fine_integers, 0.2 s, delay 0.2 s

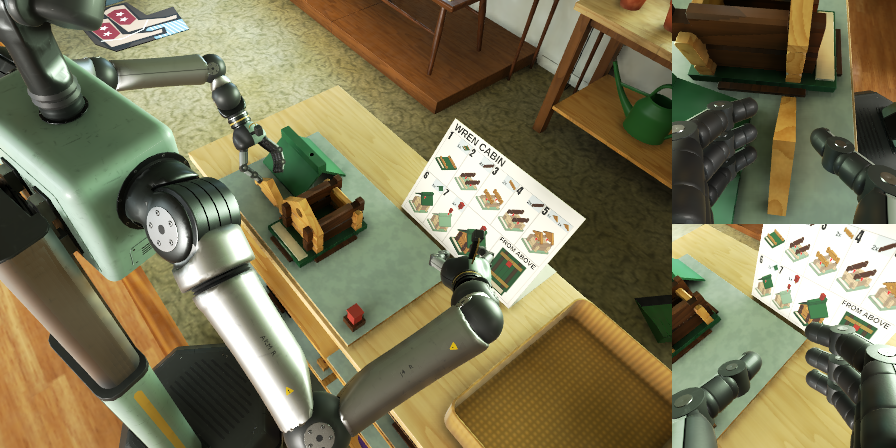R 479 -509 294, 69 41 -59, 51 -86 0, 36, tips 0 -28 144, 23 26 146, 0 26 147, -23 26 146. L 503 89 114, -11 -69 -71, -98 20 -4, 44, tips 0 31 144, 23 -30 147, 0 -30 146, -23 -30 146. Base. Camera -156 -684 1181, 48 38 -79, 64 -77 2
47857,-50915,29385,-25163,-6880,-12729,3597,0,-2788,14448,2303,2579,14643,0,2579,14665,-2303,2562,14644,50300,8897,11422,15524,-19340,6824,4385,0,3134,14423,2303,-2976,14652,0,-3021,14632,-2303,-3015,14621,0,0,0

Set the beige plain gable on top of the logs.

47891,-50889,29380,-25162,-6878,-12728,3585,0,-2826,14442,2303,2507,14635,0,2541,14643,-2303,2545,14639,50356,8831,6810,15560,-19259,6900,1465,0,1613,14524,2303,-1436,14657,0,-1427,14635,-2303,-1440,14623,10,-20,1
